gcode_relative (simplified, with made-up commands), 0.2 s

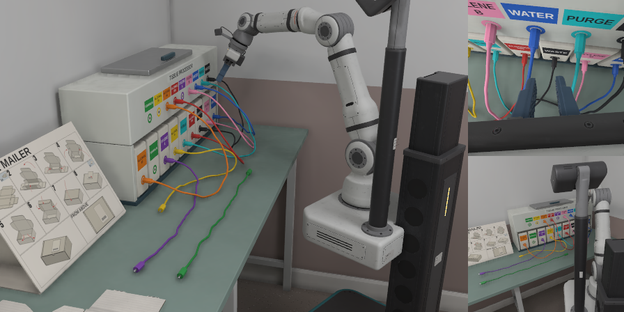R 676 50 270, 37 31 -87, 65 -76 1, 24. Base. Camera -762 1444 713, 65 -67 -35, -71 -70 0

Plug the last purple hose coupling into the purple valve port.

G91 G1 X-35.6 Y34.1 Z-4.3 A-0.2 B0.0 C4.0 S24.3
